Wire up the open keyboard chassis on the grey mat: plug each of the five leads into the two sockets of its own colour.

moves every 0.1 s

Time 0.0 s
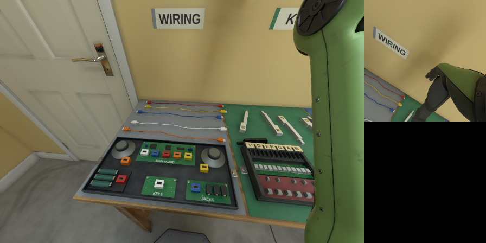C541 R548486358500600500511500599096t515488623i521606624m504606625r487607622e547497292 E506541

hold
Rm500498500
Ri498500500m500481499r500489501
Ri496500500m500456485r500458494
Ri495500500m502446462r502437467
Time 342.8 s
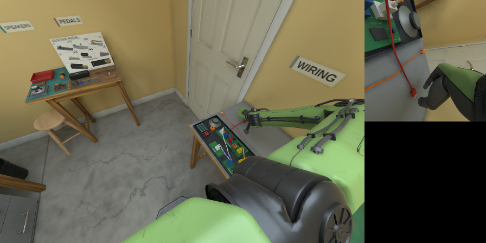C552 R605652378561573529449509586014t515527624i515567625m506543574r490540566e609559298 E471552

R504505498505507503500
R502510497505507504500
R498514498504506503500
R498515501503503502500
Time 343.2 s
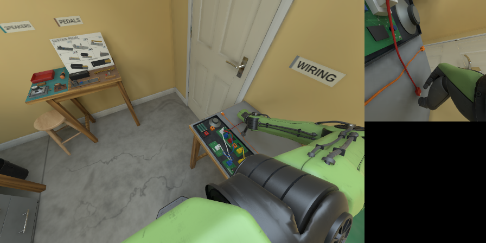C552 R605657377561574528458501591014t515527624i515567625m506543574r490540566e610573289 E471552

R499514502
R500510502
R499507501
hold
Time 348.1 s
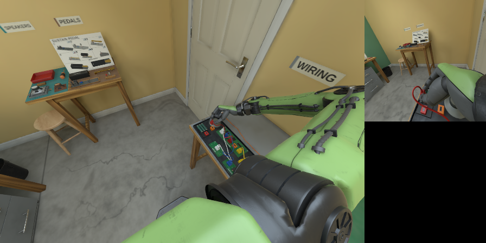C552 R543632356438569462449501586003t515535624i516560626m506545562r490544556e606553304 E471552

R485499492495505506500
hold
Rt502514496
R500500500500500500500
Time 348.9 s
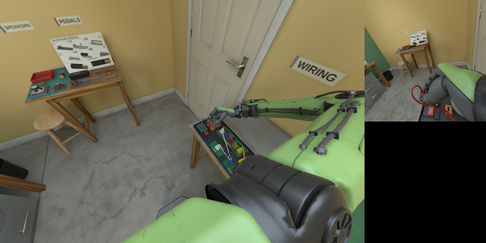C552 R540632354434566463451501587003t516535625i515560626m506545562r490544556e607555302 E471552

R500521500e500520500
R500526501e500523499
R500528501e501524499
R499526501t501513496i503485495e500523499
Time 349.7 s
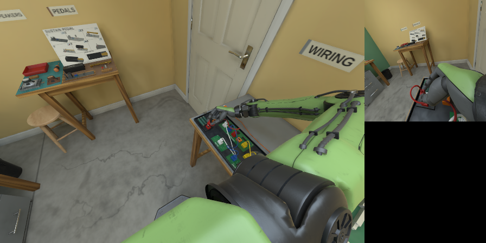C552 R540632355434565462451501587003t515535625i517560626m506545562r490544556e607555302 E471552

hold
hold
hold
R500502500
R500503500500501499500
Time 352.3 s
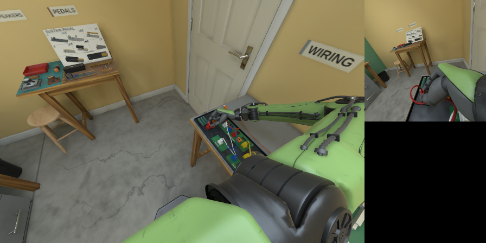C552 R540635354432564465456502590003t515535624i516560626m506545562r490544556e608558300 E471552

hold
hold
R499502500500501499500
R498502500
R499503499
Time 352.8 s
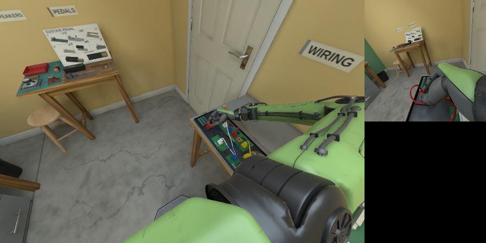C552 R540635354432565466457502590003t516535625i516559626m506545562r490544556e608558300 E471552

hold
R501503499
R501504499501501500500
R501504500501501499500
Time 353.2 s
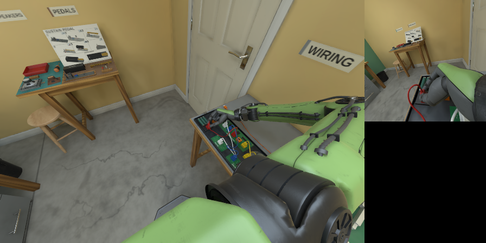C552 R540635354432565467457502590003t516535625i516559626m506545562r490544556e608559299 E471552

R500504500
R499503500500501499500
R500503499
R501503498500500500500
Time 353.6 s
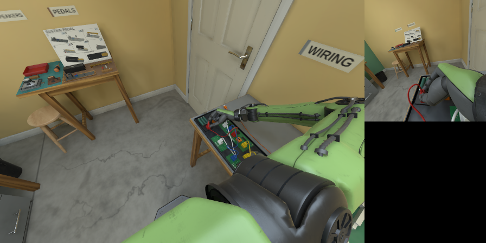C552 R540636355432566467458502591003t516535625i516559626m506545562r490544556e608559299 E471552

hold
hold
R500503499
R500504498
R501505498
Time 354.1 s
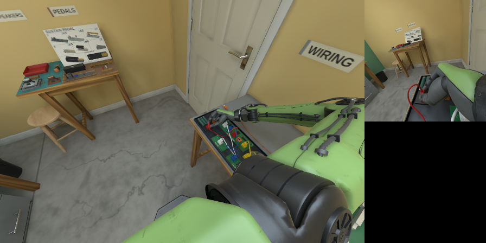C552 R540636354432566468458501591003t516535624i516560626m506545562r490544556e608559299 E471552

hold
R502505499500501499500
R502505500
R501505500500501498500
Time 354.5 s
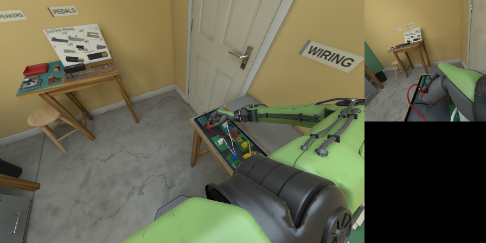C552 R541636354432566468459501591003t516535625i516560626m506545562r490544556e609559299 E471552

R500506500500502498500
R500506499500501499500
hold
hold
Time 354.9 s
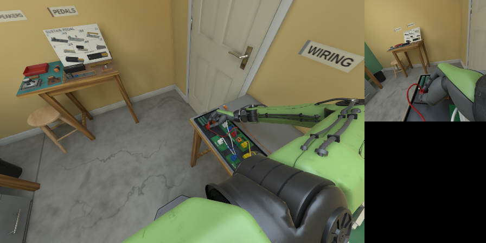C552 R540637355432567469459501591003t517535625i516559626m506545562r490544556e609559299 E471552

R501504499
R500503499
R500502500
R500502500t500520493i504479492
Rt500507498i501493498
R499502500t500499500i499501500
Rt500498500i499502500
R499501500500500500500t500498500i499503500
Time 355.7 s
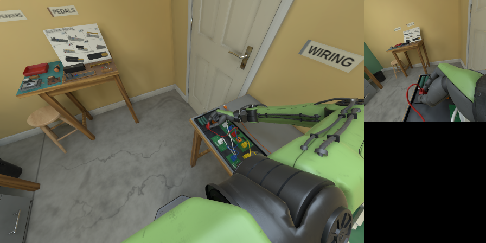C552 R540637354432567469459501591006t517532625i516561626m506545562r490544556e608559299 E471552

Rt500497500i499504500
Rt498495499i499505499m500499505r500498504
Rt498496499m500499504r500497506
R500500500t498498500m500499507r500497507
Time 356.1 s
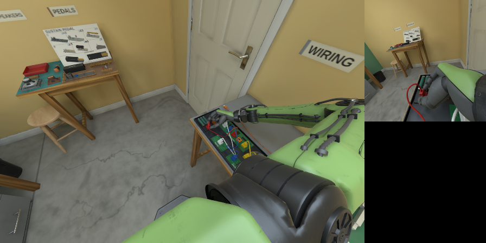C552 R540637354432567469459501591012t516527624i515565625m506544566r490541559e608559299 E471552

Rt499500500m500501504r500499506
R501499500m500501504r500500504
R504495502499498501500m500500502
R508489504498496503500m500500502r500500501
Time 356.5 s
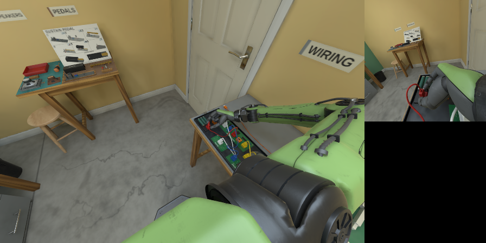C552 R541636354432566468458502591014t515527624i515567625m506545571r490540565e608559299 E471552

R511484506497495504500i500499500m500500502
R512483507497495503500
R508489504498497502500m500500502
R503496501
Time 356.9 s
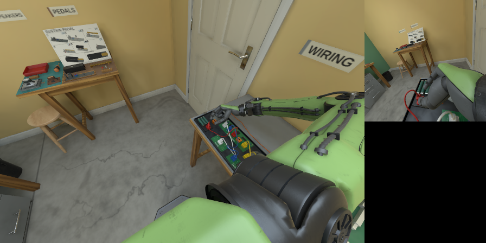C552 R545630357432562461453503588013t515527624i515566625m507544573r490540566e607556301 E471552

Rm500499501
hold
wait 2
R500498500
R500493500e500493500
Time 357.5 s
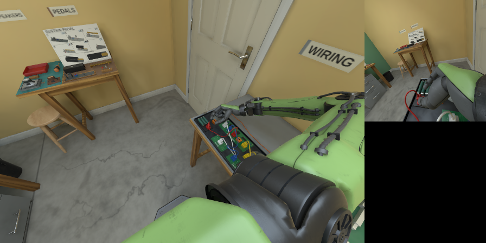C552 R545630357431561461452503588013t515527624i515566625m507543574r490540566e607556301 E471552

R500486500e500485500
R500479499e500480500
R500474498e500477501
R500472499e499476501
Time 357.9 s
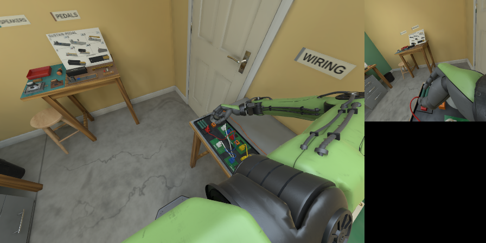C552 R545629357431561460452503588013t515527624i515566625m507543574r490540566e607557301 E471552

R500474499e500476501
R500476499e500477500
R500476498e500478500
R500475498e500478500
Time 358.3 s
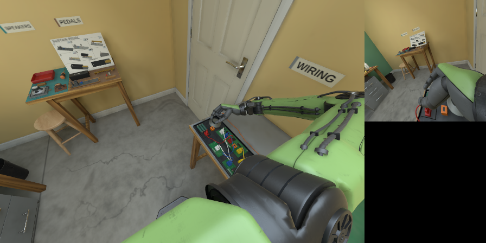C552 R545629357431561460452503588013t515527624i515566625m507543574r490540566e607557301 E471552

R500475498e500477500
R500476499e500478500
R500481499e501479499
R500488498e501485498
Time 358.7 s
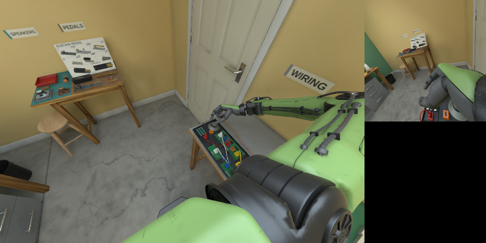C552 R545630357431561461453503588013t515527624i515566625m507543574r490540566e607557301 E471552

R500495499
hold
hold
hold
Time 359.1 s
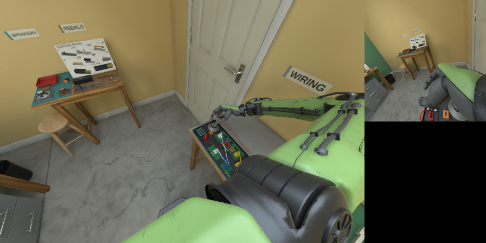C552 R545630357431561461453503588013t515527624i515566625m507543574r490540566e607556301 E471552

hold
R492499508504502496500t500499500i500501500
R485500516509504492500
R480500520511506489500
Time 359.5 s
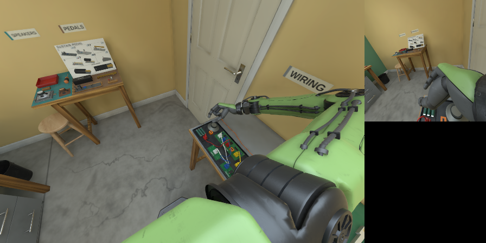C552 R542630361435569469456499590014t515527624i515567625m507543574r490540566e606555302 E471552

R480501520512508488500
R482501517512509488500
R486500514512510488500
R489499512511511489500
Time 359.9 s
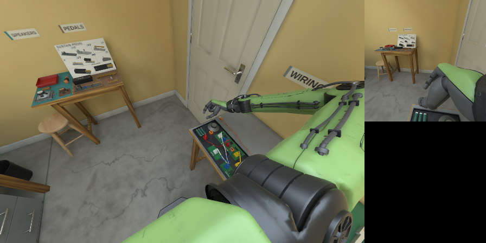C552 R535631369446584490468490594014t515526624i515567625m507543574r490540566e605551305 E471552

R491498509511511489500
R493496506510512489500
R496494504509513489500
R500494501509513490500
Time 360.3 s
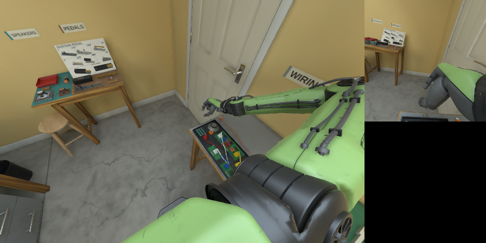C552 R533630372460591511482481597014t515526624i515567625m507543574r490540566e604549306 E471552

R503493499508514491500
R506491496508515491500
R509489494507515492500
R512488493507516492500
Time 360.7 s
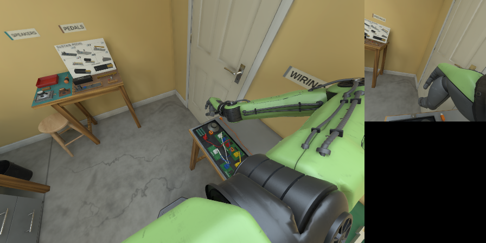C552 R537626371476593528500471596014t515526624i515567625m507543574r490540566e604549306 E471552

R515487491507517492500
R518487488507518492500
R522487486507519493500e504511495
R527488485507520493500e506516491
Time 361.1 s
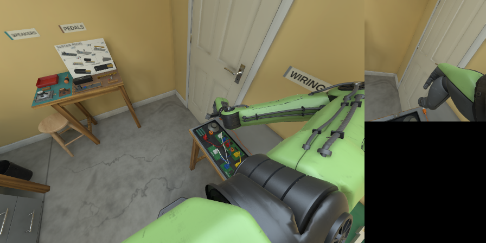C552 R546620366495591541522461589014t515526624i515567625m507543574r490540566e605551304 E471552

R532489483506522493500e501503499
R538492480506524494500e497494505
R542496478507525494500e499498502
R546501478506526494500e502508496
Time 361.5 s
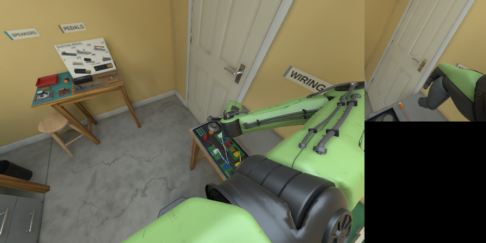C552 R563617358518586547546450573014t515526624i515567625m507543574r490540566e605551305 E471552

R550506479506525495500
R551512481506524496500
R550517484505523498500
R549521486505522500500
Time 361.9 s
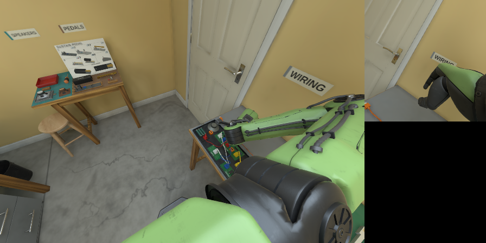C552 R584623350537582545566443549014t515526624i515567625m507543574r490540566e608557300 E471552

R548524488505522501500
R547525488504522501500
R545526487504522502500
R542528487502523502500
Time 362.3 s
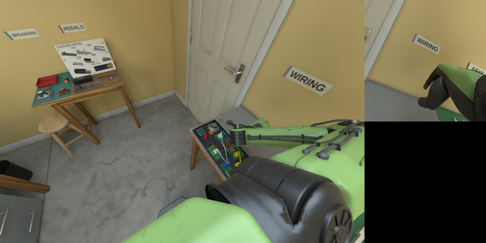C552 R604634345548580536579443522014t515526624i515567625m507543574r490540566e612569289 E471552

R540531487499524501500
R538533487492522499500
R534534486484518498500
R523533481477511499500
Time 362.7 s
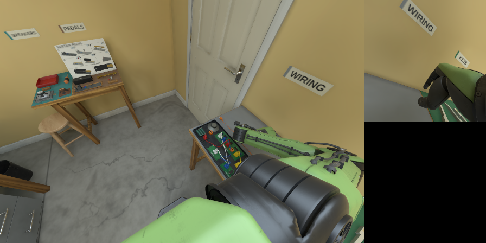C552 R619648338556583507582444507014t515526624i515567625m507543574r490540566e609587279 E471552

R511530477472505501500
R502526475469499502500
R497522475469495503500
R492520474471493505500
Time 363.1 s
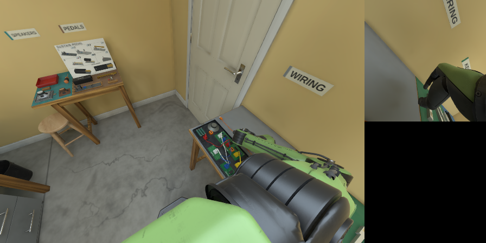C552 R620659326553580471584455532014t515526624i515567625m507543574r490540566e605596274 E471552

R487518474472493506500
R485513477476492506500
R485509480480493505500
R488506484485494504500
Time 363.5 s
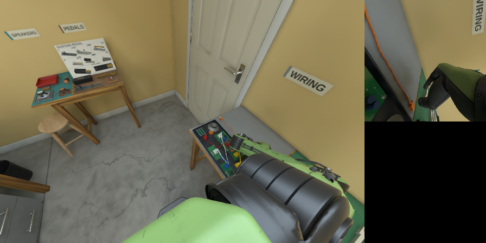C552 R614664315552571451582476552014t515526624i515567625m507543574r490540566e603600270 E471552

R491505488489496503500
R495502494494498502500
hold
R499500500
hold
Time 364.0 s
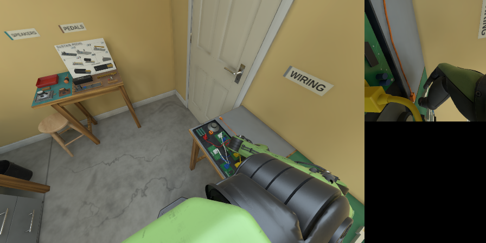C552 R612665313551568448581482556014t515526624i515567625m507543574r490540566e603601268 E471552

R500501500
R502505501499503500500
R503510501497506500500
R504513498497507500500
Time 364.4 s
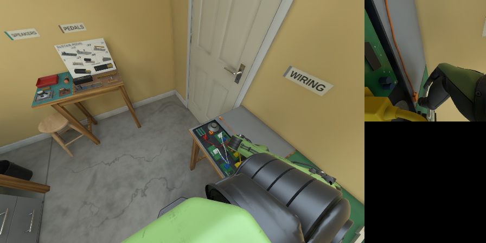C552 R613667313548567443584484552014t515526624i515567625m507543574r490540566e601604269 E471552

R504513495497506500500
R503512495499504501500
R502511497
R501508499500500502500
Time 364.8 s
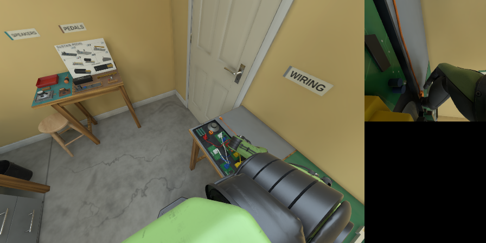C552 R614672312544566440587486548011t511529623i515567625m507543574r490540566e598607269 E471552

R500506499
R501505498t505502501i500496500
Rt507502501
Rt508502502i500496500
